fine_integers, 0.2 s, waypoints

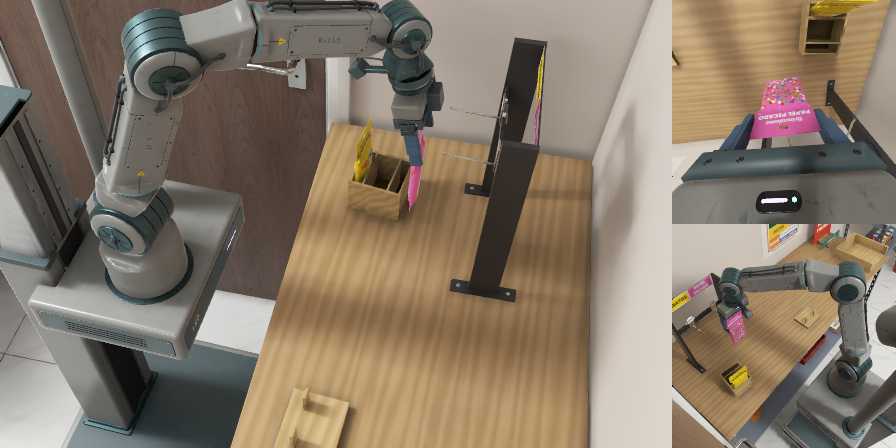R 520 201 312, 21 0 -98, 1 100 1, 85. Base. Camera 612 -734 1256, -15 60 -78, 97 25 0
51972,20146,31172,222,29308,52,8465,0,0,0

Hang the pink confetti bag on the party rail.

53084,20048,30748,413,29284,17,8084,0,0,-2
